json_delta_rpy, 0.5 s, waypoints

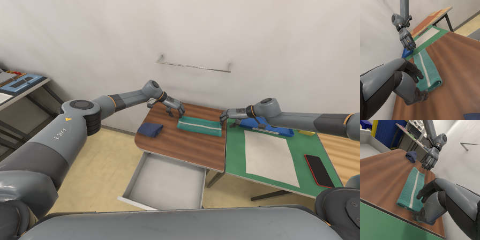R 535 -289 876, 6 12 -99, 40 91 13, 34, tips 17 21 124, 26 72 125, 6 72 124, -15 72 121. L 615 8 873, -2 -13 -99, 15 98 -13, 34, tips 17 -22 123, 26 -72 125, 6 -72 124, -15 -72 121. Base. Head -2 52. Camera 126 -3 1442, 62 -2 -78, -3 -100 0

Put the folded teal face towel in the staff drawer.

{"right": {"position": {"x": 7.6, "y": 21.9, "z": -49.7}, "rotation": {"roll": 0.0, "pitch": 0.0, "yaw": 0.9}, "thumb": {"thumb_x": 0.0, "thumb_y": -0.5, "thumb_z": 0.0}, "index": {"index_x": -0.4, "index_y": -0.6, "index_z": -0.1}, "middle": {"middle_x": 0.0, "middle_y": 0.1, "middle_z": 0.0}, "ring": {"ring_x": 0.4, "ring_y": 0.1, "ring_z": 0.0}}, "left": {"position": {"x": -6.7, "y": -20.3, "z": -50.0}, "rotation": {"roll": -0.1, "pitch": -0.1, "yaw": -2.1}, "thumb": {"thumb_x": 0.0, "thumb_y": -0.3, "thumb_z": 0.0}, "index": {"index_x": -0.1, "index_y": -0.3, "index_z": 0.1}, "middle": {"middle_x": 0.0, "middle_y": 0.2, "middle_z": -0.4}, "ring": {"ring_x": -0.1, "ring_y": -0.2, "ring_z": 0.0}}}
